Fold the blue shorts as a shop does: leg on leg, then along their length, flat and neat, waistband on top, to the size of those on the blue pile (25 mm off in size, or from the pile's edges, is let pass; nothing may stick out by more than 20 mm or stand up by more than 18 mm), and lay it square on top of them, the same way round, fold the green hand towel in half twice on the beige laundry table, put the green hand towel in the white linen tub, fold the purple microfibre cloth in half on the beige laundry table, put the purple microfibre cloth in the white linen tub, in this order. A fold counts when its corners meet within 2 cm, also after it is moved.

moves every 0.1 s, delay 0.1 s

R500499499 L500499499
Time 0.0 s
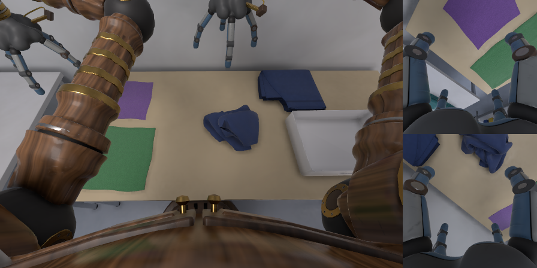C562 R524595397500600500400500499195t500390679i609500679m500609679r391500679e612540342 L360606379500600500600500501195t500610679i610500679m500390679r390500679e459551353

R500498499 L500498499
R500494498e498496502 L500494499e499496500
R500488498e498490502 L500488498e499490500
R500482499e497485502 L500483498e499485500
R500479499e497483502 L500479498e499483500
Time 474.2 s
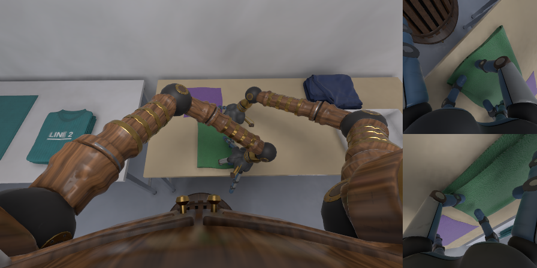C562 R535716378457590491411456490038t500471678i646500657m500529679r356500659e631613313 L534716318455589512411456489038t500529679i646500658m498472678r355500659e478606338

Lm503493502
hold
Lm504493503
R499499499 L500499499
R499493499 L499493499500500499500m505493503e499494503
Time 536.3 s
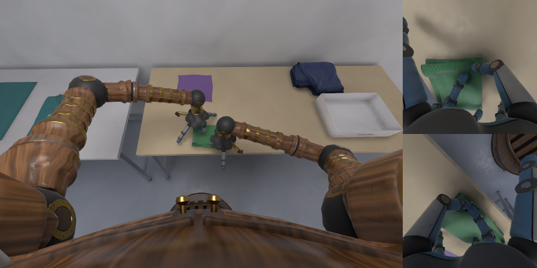C562 R531717345506599511400506502000t500489672i633500668m500505669r366500667e621640295 L495717374500600499437500578019t500519678i646500657m500481678r355500658e407602344

R497500500t500503500i494500503m500498500r508500505 Lm499490505
R497500499t500504499i494500503m500496499r508500505
R497499499t500505499i495500503m500494499r509500505
R497499499t500506499i494500503m500494498r506500503
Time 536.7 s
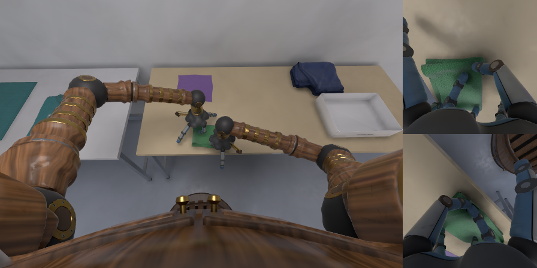C562 R530717345506599511400506502000t500490673i624500673m500505670r377500674e620640296 L496717374500600499437500578020t500520679i646500657m500480679r355500658e407602344

R497499499t500506498m500493497r504500502
R497499499t500507497m500492496r503500501
Rt500507496i497500501r503500501
Ri496500501m500491495
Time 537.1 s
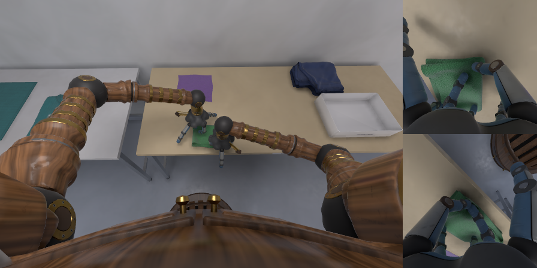C562 R529717345506599511400506502000t500491675i619500676m500505673r383500676e619640296 L496717374500600499437500578020t500520679i646500657m500480679r355500658e407602344

Rt500508495i497500501r501500500 Lm499491503
hold
Rm500490494
Lt500507503
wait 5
R499499500501500502500t500514491i501500499m500482487r499500500
R500499500501500505500t500517488i502500499m500478483r498500499 Lm499491504
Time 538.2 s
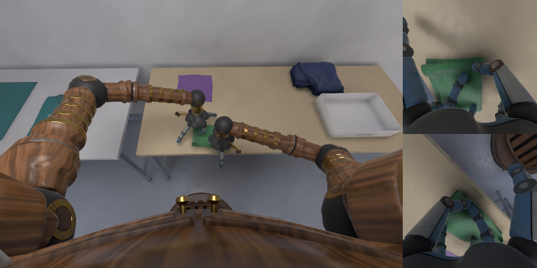C562 R528717345505599511400505502000t500491675i616500677m500505673r384500677e619640296 L496717374500600499437500578020t500520679i646500657m500480679r355500658e407602344

R502500499500500506500t500512492i509500496m500485489r491500496
R504500499500500506500t500500499i516500491m500501500r480500489
R505500500500500506500t500492503i521500487m500512505r479500487
R504500500500500505500t500491504i516500489m500513506r481500486
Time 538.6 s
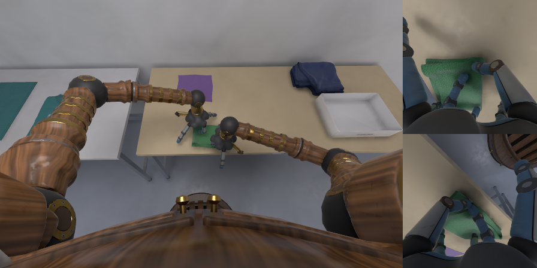C562 R529717345497599512400496502000t500490676i627500671m500506674r369500670e624640292 L496717374500600499437500578020t500520679i646500657m500480679r355500658e407602344

R504500499500500504500t500491503i512500491m500513505r488500490
R503499499t500496501i508500494m500507502 Lt500506502
R502498500500500501500t500494500m500508501
R502497500t500498500i503500497m500505501
